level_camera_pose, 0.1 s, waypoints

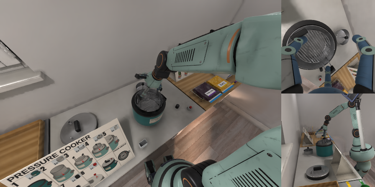R 41 420 406, -26 90 34, 49 -18 85, 131, tips 0 -69 147, 66 39 146, -65 37 147. Base. Camera 1511, 0 76 65, 100 0 0
R510605352474590534549482585131t500500500i500500500m500500500 B500500500

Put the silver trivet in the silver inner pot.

R510616352477591535551480584142t500476492m475528480 B499500500
